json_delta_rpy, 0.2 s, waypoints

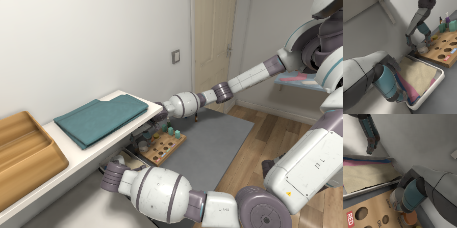R 892 150 70, 4 1 -100, 97 25 5, 47, tips 23 22 154, 30 89 155, 6 91 155. L 885 377 95, 15 -14 -98, -71 67 -20, 74, tips 21 -10 153, 30 -105 155, 5 -105 154. Base. Camera 474 752 755, 27 -78 -57, -96 -27 -9

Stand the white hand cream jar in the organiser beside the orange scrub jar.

{"right": {"position": {"x": 0.0, "y": 0.0, "z": -4.0}, "grip": 0.28, "thumb": {"thumb_x": 1.1, "thumb_y": 15.9, "thumb_z": -2.2}, "index": {"index_x": -0.1, "index_y": -9.3, "index_z": -2.0}, "middle": {"middle_x": 0.5, "middle_y": -6.5, "middle_z": -1.8}}, "left": {"position": {"x": -0.1, "y": -0.1, "z": 0.1}, "grip": 0.63, "thumb": {"thumb_x": 0.0, "thumb_y": 0.2, "thumb_z": 0.0}, "index": {"index_x": 0.0, "index_y": -0.2, "index_z": 0.0}, "middle": {"middle_x": 0.0, "middle_y": -0.2, "middle_z": 0.0}}, "base": {"forward": 0.0, "left": -0.1, "turn_left": 0.0}}
